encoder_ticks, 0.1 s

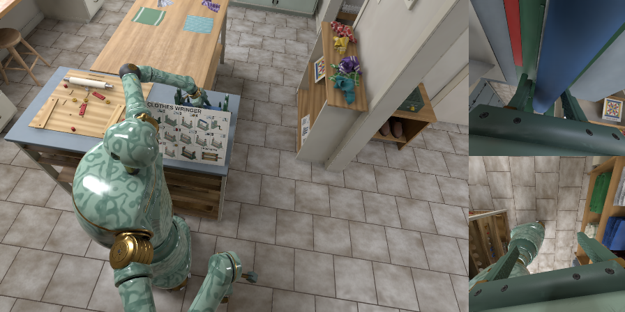R joints 125 76 -92 128 160 -134 104, 341 -331 273, 0 0 -100, 0 -100 0, 110. L joints 73 111 -92 101 127 -40 151, 348 597 77, 53 -12 -84, 23 97 1, 54. Torso joints 327. Base. Camera 288 -448 1219, 13 53 -84, 99 -11 9
3472,2915,1003,3501,3871,527,3227,110,2873,3307,996,3194,3494,1589,3761,54,327,0,0,2048

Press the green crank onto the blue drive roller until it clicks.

3472,2915,1003,3501,3871,527,3227,110,2872,3314,1012,3199,3497,1574,3770,54,327,0,0,2048
